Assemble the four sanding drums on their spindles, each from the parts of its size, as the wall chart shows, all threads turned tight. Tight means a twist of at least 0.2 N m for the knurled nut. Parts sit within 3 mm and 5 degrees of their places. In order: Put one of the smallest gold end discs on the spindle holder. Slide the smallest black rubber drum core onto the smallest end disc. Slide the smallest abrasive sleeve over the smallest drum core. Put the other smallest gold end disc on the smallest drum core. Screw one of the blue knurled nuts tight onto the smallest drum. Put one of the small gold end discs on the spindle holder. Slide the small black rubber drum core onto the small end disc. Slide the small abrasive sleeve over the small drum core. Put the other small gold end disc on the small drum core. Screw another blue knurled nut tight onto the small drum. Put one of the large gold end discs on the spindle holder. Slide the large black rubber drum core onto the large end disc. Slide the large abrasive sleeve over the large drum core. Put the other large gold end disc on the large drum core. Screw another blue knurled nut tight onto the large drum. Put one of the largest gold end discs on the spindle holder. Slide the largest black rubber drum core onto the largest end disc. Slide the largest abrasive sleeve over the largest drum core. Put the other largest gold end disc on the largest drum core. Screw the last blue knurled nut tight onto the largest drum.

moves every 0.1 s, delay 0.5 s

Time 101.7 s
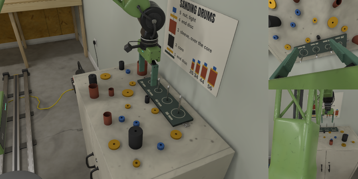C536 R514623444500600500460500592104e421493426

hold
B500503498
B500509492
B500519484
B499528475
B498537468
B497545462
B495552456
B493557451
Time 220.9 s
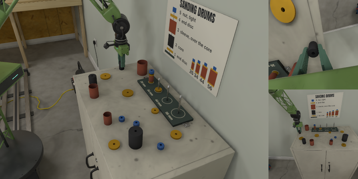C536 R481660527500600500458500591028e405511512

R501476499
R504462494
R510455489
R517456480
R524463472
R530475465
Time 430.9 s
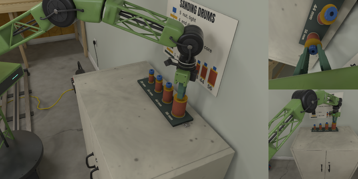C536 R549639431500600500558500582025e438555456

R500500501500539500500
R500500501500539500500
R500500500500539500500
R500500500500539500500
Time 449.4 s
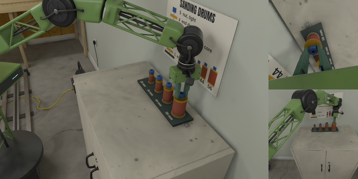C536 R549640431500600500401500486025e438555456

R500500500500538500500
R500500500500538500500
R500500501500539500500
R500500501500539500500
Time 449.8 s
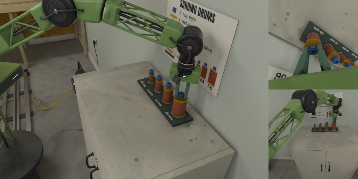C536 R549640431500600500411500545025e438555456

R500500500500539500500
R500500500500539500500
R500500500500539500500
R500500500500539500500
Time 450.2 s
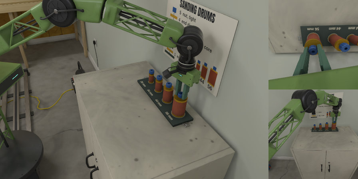C536 R549640431500600500451500587025e438555456

R500500500500539500500
R500500500500539500500
R500500500500539500500
R500500500500539500500
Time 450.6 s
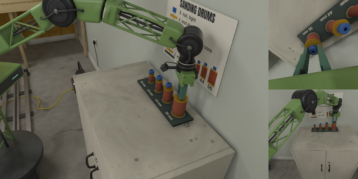C536 R549640431500600500510500600025e438555456

R500500500500539500500
R500500500500539500500
R500500500500539500500
R500500500500539500500
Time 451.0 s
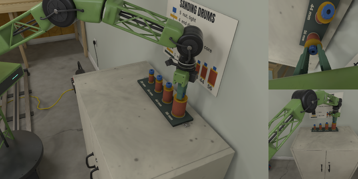C536 R549640431500600500565500576025e438555456

R500501500500539500500
R500501500500538500500
R500500500500537500500
R500500500500535500500
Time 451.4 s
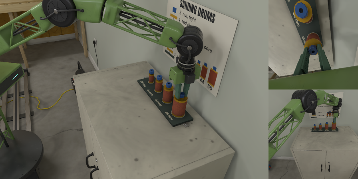C536 R549640431500600500596500527026e438555456

R500500500500532500500
R500500500500527500500
R500500500500520500500
R500500500500511500500
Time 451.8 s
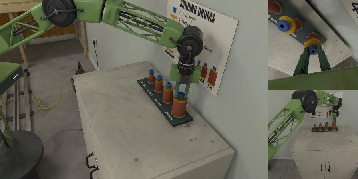C536 R549640431500600500595500469025e438555456

hold
hold
hold
hold
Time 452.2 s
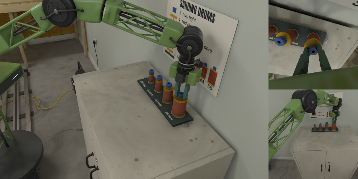C536 R549640431500600500576500435026e438555456

R500500500500511500500
R500500500500520500500
R500500500500517500500
R500500500500510500500
hold
R500500500500502500500
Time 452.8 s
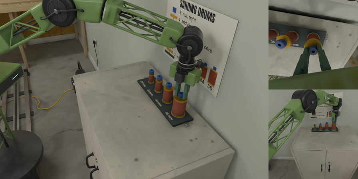C536 R549640431500600500572500431026e438555456

hold
hold
hold
R500500500500501500510
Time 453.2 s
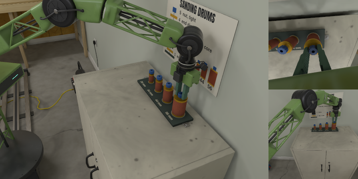C536 R549640431500600500557500417025e438555456

hold
hold
hold
hold
hold
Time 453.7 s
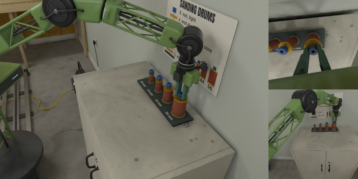C536 R549640431500600500556500417025e438555456

R500491500
R499482500500499500500
R493476497500494500500
R486476494500489500540
R481479492500486500540
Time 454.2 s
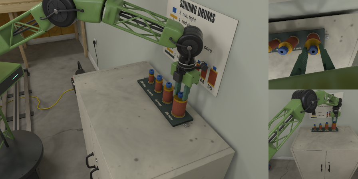C536 R549640431500600500555500417035e438555456

R480483492500484500540
R481486491500484501540
R481486491500484501540
R480487491500484500528
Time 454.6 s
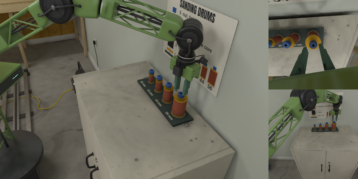C536 R546631430500600500563500422037e434549456

R478487491500484500500
R477487490500485500500
R477490490500487500500
R481494492500492500500
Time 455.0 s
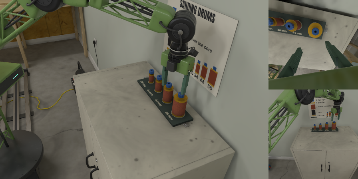C536 R537624426500600500580500440091e427539454

R488500495500497501500
R495503498500499501500
hold
hold
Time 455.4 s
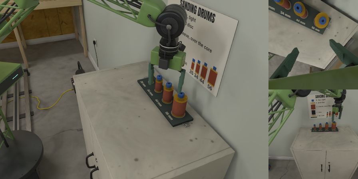C536 R527618421500600500592500460104e419529452

R500500500
hold
hold
hold
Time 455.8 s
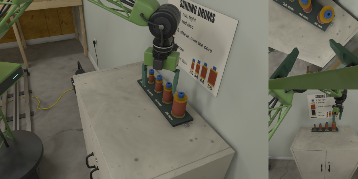C536 R524619420500600500593500463104e417527452

hold
hold
hold
hold
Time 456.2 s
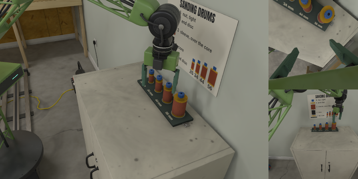C536 R524619420500600500593500463104e417527452

hold
hold
hold
hold
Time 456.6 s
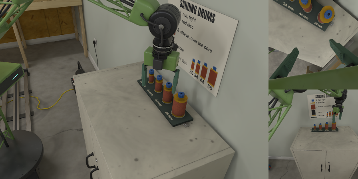C536 R524619420500600500593500463104e417527452

done
